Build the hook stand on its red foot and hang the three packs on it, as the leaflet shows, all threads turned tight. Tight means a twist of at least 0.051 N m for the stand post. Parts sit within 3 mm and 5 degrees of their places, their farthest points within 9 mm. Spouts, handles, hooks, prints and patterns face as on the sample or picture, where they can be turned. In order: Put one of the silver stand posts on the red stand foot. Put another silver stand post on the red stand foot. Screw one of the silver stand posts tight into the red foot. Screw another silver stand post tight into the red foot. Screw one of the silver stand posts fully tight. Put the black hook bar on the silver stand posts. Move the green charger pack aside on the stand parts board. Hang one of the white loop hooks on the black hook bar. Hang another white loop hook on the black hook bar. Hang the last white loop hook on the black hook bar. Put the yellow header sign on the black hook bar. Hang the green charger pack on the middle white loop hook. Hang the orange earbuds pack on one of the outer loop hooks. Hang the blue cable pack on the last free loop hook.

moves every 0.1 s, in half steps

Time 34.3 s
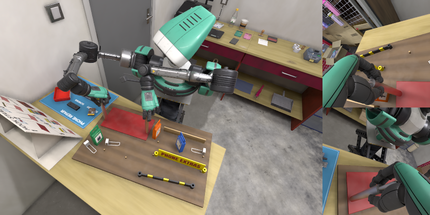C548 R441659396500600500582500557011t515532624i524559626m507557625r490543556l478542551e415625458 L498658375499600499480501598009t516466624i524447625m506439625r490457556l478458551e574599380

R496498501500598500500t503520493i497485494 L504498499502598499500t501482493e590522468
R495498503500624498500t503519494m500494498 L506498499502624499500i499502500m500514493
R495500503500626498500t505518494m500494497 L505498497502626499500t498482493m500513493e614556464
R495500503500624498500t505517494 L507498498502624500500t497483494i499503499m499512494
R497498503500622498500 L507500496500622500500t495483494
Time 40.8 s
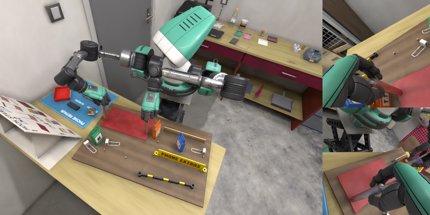C548 R440659397500600501597499523015t515532625i524561626m506562626r490540566l478540559e413628467 L499658376499600501520500598015t515469625i524438625m506438626r490460566l478461559e586603376

R499498504500626500500t500504499i499500499 L504498499502626499500i500504500m500500499e605562468
R499498504498624500500t501507498i499495499m500495498 L502500499502624500500t500497499i499500500m500503499
R501498504498622500500t502512496i499491498m499491497r500500497l501500498 L502500499500622500500t500490498i499503499m500506499r500500499l501500499e567570479
R501498502496618499500t502516494i498488496m499488495 L502500499501618502500t501484495i498506497m500508497r500500497l501500497
R501496502498616500500r500500497l501501497 L500498500501618502500t501483495i498509497m499509496e509588473
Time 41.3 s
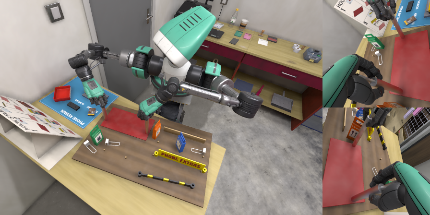C548 R441659397501600501558500418012t515535624i524560626m506562626r490540563l479540557e414643489 L500658376501600501598499520012t516467624i524439625m507440625r490460564l479461557e605620369

R501496502498616500500r500500497 L500498498502618500500r500500497l501500497
R501496502498618500500t501512496i499492497m500492497r500500498 L500498498502620500500t501488496i499507498m500507497
R503494503498622501500t500504499i500497499m500498499r500500501l500499501 L500498500502624500500t500496499i500502499m501502499r500500501l500500501
R504494501500624502500t500499500i500501500m500501500 L500498500504626501500t500501500i500500499m501499500
R504494499498624501500t500498500i499501500m500501500 L500498502504626501500t500502500i500499500m500499500
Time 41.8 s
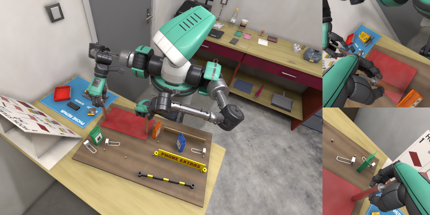C548 R441659397501600500456500410015t515533624i525562626m506564626r490540563l479539557e414644491 L500658375502600501563499423015t516468624i524437625m507438626r490460564l479461557e591637364

R504494499498606501500t500498500i499501500m500501500e487434427 L500498502501610502500t500502500i500498500m500499500e404504506
R502496500500526502500t500498500i500502500m500502500 L500500502500526500500t500502500i500498500m500498500
R499498504501438502500t500497500i500503500m500503499 L502500500499436498500t500502500
R499500506502388500500m500502500 L504498501498384500500t500501500m500498500e606490497
R497498503500378500500t500498500m500499500r500500501l500500501 L503498503498374500500m500498500r500500501l500500501
